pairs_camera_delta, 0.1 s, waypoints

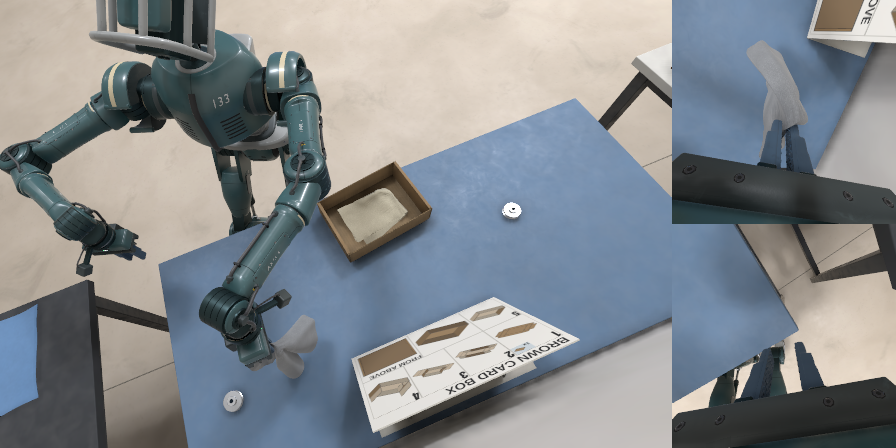R -554 87 965, 12 42 90, -99 9 9, 28. L -144 255 732, 17 56 81, 36 73 -58, 8. Base. Camera 1776, -11 -42 -90

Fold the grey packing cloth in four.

R: position x=+0 y=+0 z=+0 rotation rx=-0.2 ry=-0.8 rz=-0.4 | L: position x=+0 y=+0 z=+0 grip=-1 | base forward=+0 left=+0 turn_left=+0.0
